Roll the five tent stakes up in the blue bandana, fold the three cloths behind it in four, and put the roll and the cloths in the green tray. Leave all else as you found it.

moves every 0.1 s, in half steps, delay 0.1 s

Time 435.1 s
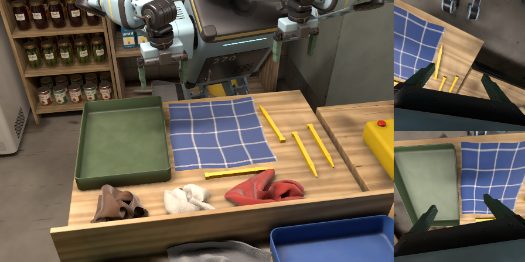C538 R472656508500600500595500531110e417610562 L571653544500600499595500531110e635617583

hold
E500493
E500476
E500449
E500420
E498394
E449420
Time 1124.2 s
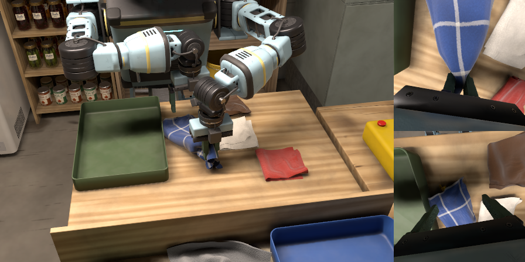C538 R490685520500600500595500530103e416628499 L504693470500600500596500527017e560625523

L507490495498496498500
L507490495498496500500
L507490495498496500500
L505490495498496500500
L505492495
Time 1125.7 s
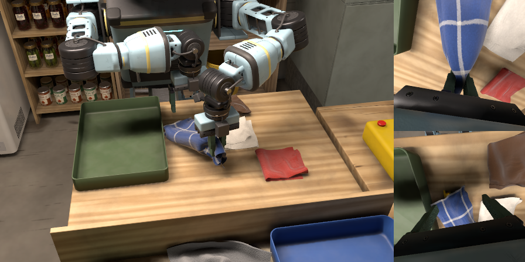C538 R490685520500600500595500530103e416628499 L509685466503600494593500537017e561622524

hold
hold
hold
hold
hold
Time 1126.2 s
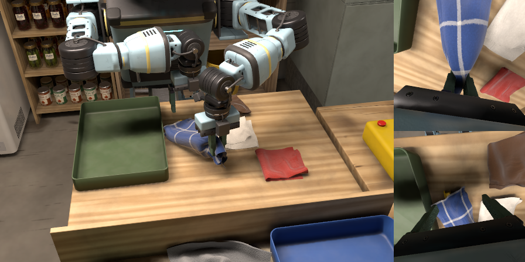C538 R490685520500600500595500530103e416628499 L509685466502600494593500537017e562621524

hold
R500500488494498499503
R499502478490494497500
R500502474488492496500e488492498
R498502473490492497500e486488500 Le498494502
R500500472491492495500e488490500
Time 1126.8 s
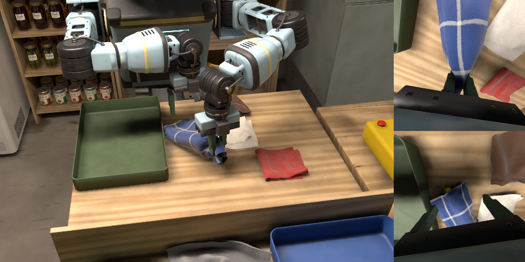C538 R489685516502600494594500535106e414627499 L509685466502600494593500537017e562621524

R500500472489492494500e484498498
R498504473488494496500e488498498
R500502474490494497503e488498498
R501496474489492494500
R497502475488492496503
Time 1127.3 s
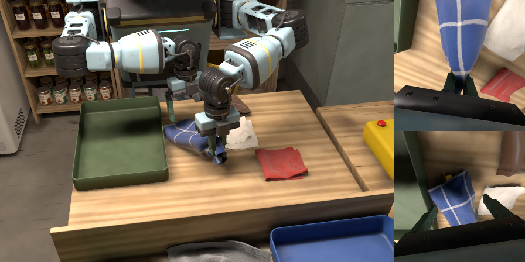C538 R489685508508598484591500541109e410626499 L509684466502600493593500537017e561621524

R498500473488492496500
R499500476491492495500
R500500484
hold
hold
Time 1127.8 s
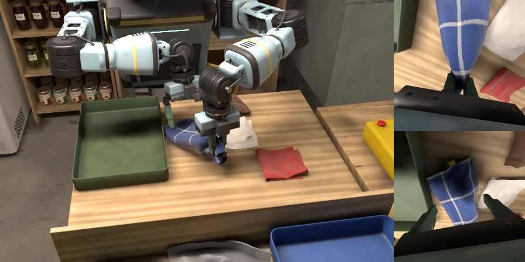C538 R489685503512597477589500546110e407626499 L509685466502600494593500537017e561621524

hold
hold
R503510494
R508520489
R510524485
R508522487
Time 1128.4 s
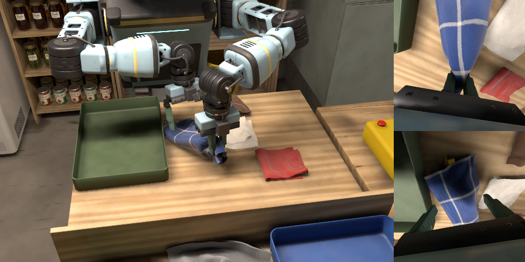C538 R490688501512597477589500546110e409628498 L509685466502600494593500537017e561621524

R506522489
R503524492
R503524494
R503522494
R503522494
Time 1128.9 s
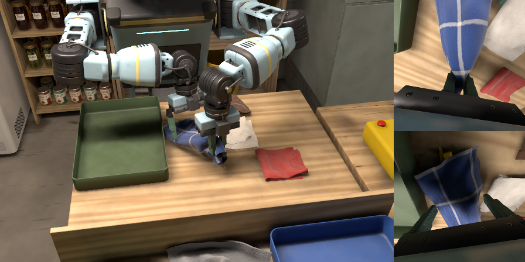C538 R491694499512597477589500546110e409631498 L509685466502600494593500537017e561621524

R503522496
R503522496
R503522496
R503514496
R500504498
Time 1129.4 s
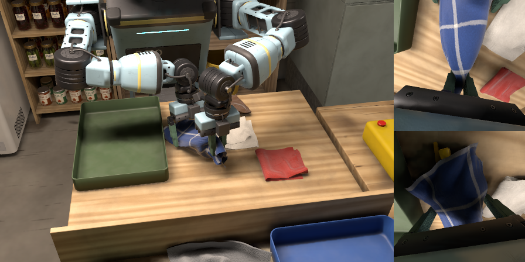C538 R492700498512597477589500546110e410635498 L509685466502600494593500537017e561621524

hold
hold
hold
R500500500500500500493
hold
hold
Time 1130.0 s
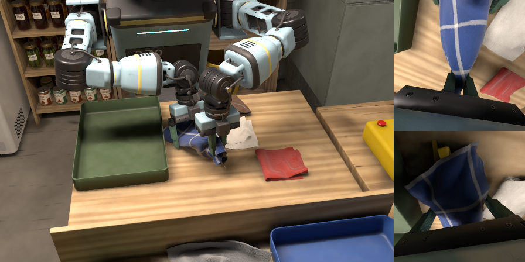C538 R492701497512597477589500546103e410635498 L509685466502600494593500537017e561621524

hold
R500500500500500500492
hold
hold
hold
R502500500500500500493
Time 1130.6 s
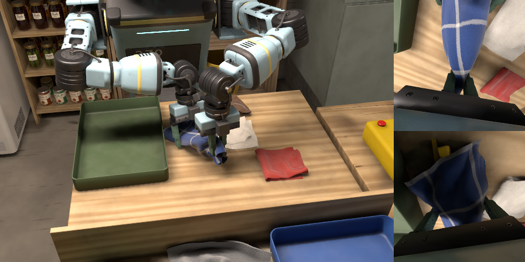C538 R492701497512597477589500546095e410635498 L509685466502600494593500537017e561621524

hold
hold
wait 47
R500500500500500500493
hold
R500500500500500500497
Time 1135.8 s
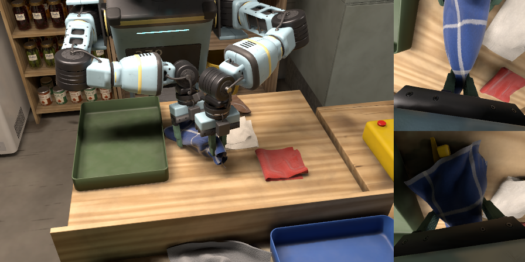C538 R492701497512597477589500546081e410635498 L509685466503600494593500537017e561621524

hold
R500500500500500500494
hold
hold
hold
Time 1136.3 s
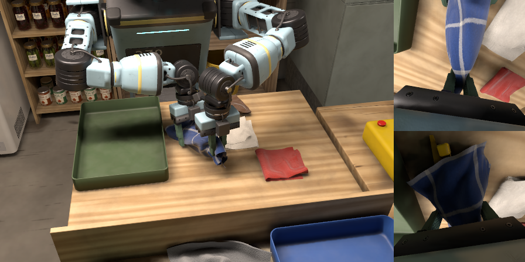C538 R492701497512597477589500546072e410635498 L509685466503600494593500537017e561621524

R500500500500500500493
hold
hold
hold
hold
hold
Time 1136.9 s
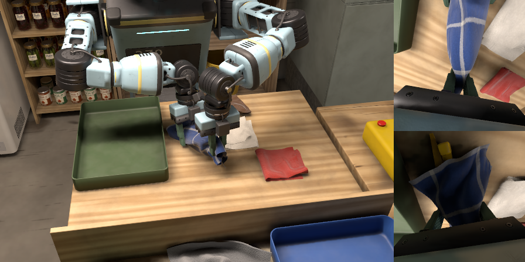C538 R492701497512597477589500546065e410635498 L509685466502600494593500537017e561621524

hold
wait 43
R500500500500500500493
hold
R500500500500500500497
hold
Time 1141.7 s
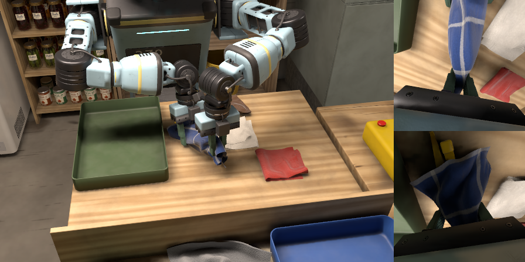C538 R492701497512597477589500546058e410635498 L509685466502600494593500537017e561621524

R500500500500500500493
hold
hold
hold
R500500500500500500493
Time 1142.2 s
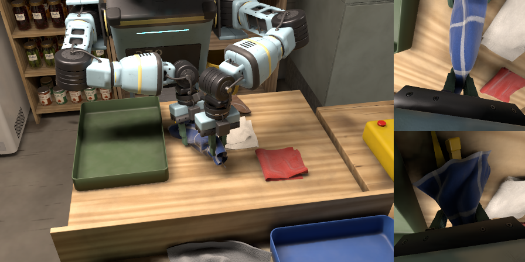C538 R492701497512597477589500546049e410635498 L509685466502600494593500537017e561621524

hold
L502500500500502500500
hold
R500500500500500500494 L500500500
hold
